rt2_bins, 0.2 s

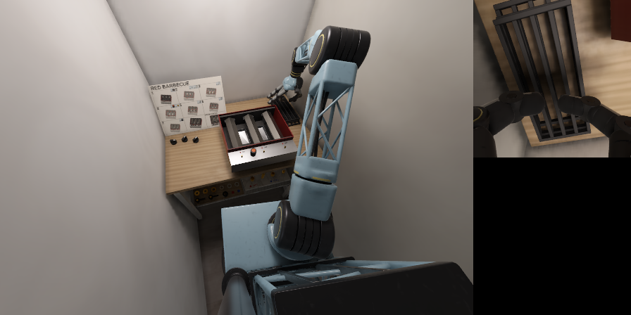R 851 -256 104, -1 0 -100, 14 99 -1, 14, tips 0 -21 158, 30 124 158, 0 17 160, -30 123 159. Base. Camera 9 194 795, 53 -7 -84, -13 -99 0

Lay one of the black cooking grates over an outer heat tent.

0 130 127 123 128 128 141 232 128 129 129 128 129 127 128 130 128 128 128 127 128 128 128
